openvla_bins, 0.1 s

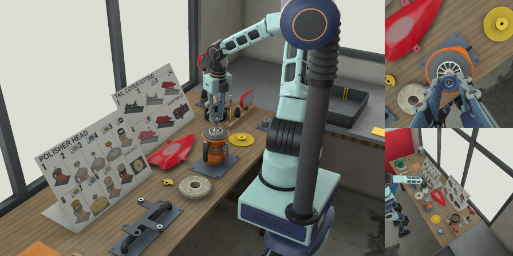R 95 -49 1769, -1 83 55, 84 -29 46, 28. Base. Camera 1093, -1 -86 -51

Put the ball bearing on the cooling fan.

128 130 129 128 128 128 35 128 128 128
